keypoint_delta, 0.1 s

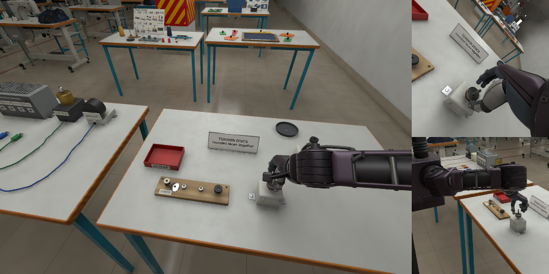R 195 442 308, 0 100 0, 8 0 100, 40, tips 13 13 105, 20 65 105, 5 66 105, -8 34 56, -18 33 50. Base. Camera 545, 0 67 74, 100 0 0

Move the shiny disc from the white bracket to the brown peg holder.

R500513499499500496500500505t500500500i500501500m500500500r500500500l500500500 B500500500
